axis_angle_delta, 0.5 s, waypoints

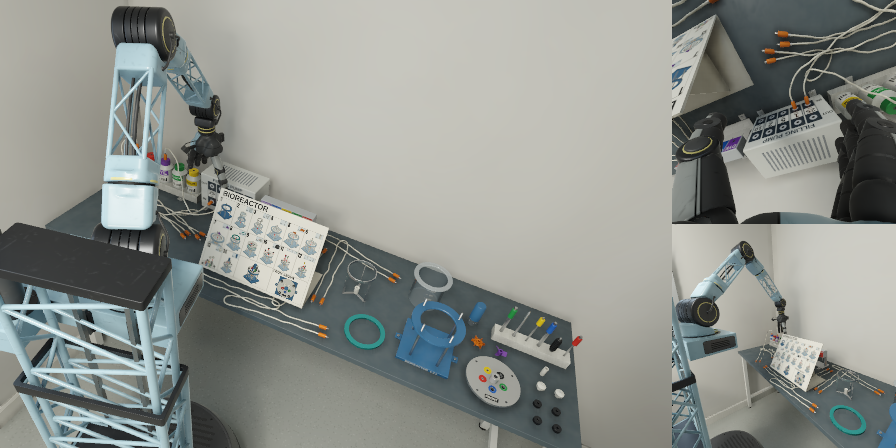R 750 85 1053, 5 -4 -100, 61 79 0, 152, tips 0 -91 176, 30 91 178, 0 90 178, -30 90 178. Base. Camera -588 -432 2015, 78 1 -62, 15 -97 17

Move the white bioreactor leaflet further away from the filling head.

position: -1.5 -3.8 5.3; rotation: 0.12 0.36 -0.93 9.2; gripper: 12.5; thumb: 0.0 1.6 0.0; index: 0.0 -1.9 0.0; middle: 0.0 -2.0 0.0; ring: 0.0 -1.9 0.0
base: 0.0 0.0 -0.1
